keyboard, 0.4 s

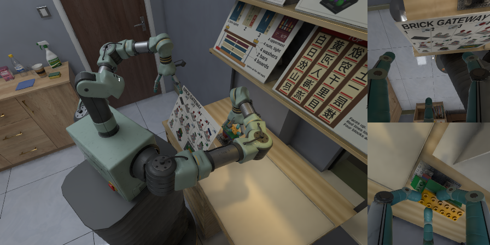R 220 807 733, 1 100 -4, -43 4 90, 33, tips 0 -24 132, 23 12 132, -22 11 132. L -124 608 912, 0 100 0, 76 0 -65, 142, tips 0 82 147, 71 -41 147, -71 -41 147. Base. Camera 944, -5 70 71, 100 8 0

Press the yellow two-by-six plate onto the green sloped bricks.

R> f3 x15
